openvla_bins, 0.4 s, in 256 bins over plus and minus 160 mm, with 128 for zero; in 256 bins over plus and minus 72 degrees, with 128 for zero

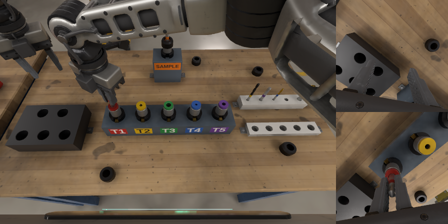R -162 -37 459, 0 54 84, 88 41 -26, 11. L -364 -127 493, 0 54 84, 87 -42 27, 58. Base. Head 0 57. Camera 517, 0 -54 -84

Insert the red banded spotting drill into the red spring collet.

128 134 138 128 128 128 0 128 128 128 128 128 128 134 128 128 128 128 128
